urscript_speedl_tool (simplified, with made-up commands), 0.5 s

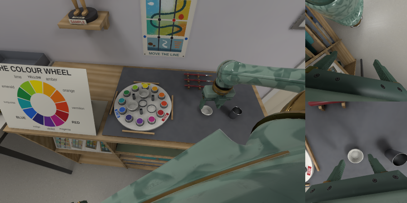R 263 538 351, 0 100 0, 100 1 3, 70. L -328 722 -56, -3 99 10, -77 4 -63, 110. Base. Head -30 55. Camera 1428, 0 82 57, 100 0 0

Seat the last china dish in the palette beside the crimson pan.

right: speedl(in_tool([0.002, -0.001, 0.015, 0.01, 0.00, -0.01]), a=5)
right: rq_move(94)
left: speedl(in_tool([0.000, 0.000, 0.000, 0.00, 0.00, 0.00]), a=5)
left: rq_move(0)
set_base([0.000, 0.000, 0.000])
set_head([0.00, 0.00])
